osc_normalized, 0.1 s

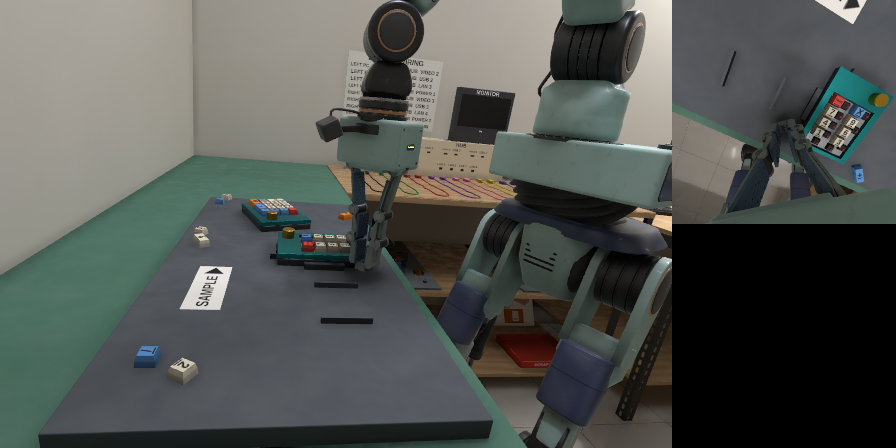R 427 -35 62, 0 1 -100, 32 -95 -1, 13. Camera 748 374 253, -52 -80 -29, -85 52 10

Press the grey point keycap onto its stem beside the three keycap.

[-0.017, -0.033, 0.052, 0.000, 0.000, -0.218, 1.00]
